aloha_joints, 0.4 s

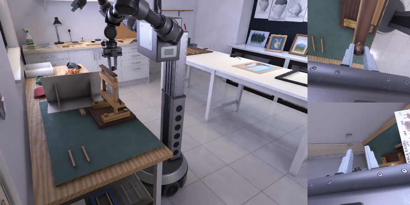R joints 118 60 -68 104 -69 19 -9, 554 -283 715, 60 62 -51, -1 -63 -78, 30. L joints 120 23 -112 127 -66 16 -71, 417 154 390, 0 0 -100, -100 -10 0, 23. Torso joints 919. Base. Camera 712 1338 736, -39 -81 -43, -90 43 1
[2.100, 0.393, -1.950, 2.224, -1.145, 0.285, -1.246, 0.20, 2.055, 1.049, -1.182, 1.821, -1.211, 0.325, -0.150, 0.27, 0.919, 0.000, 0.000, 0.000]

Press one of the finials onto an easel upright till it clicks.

[2.076, 0.391, -1.960, 2.225, -1.142, 0.255, -1.246, 0.00, 2.054, 1.049, -1.182, 1.820, -1.211, 0.325, -0.150, 0.27, 0.919, 0.000, 0.000, 0.000]
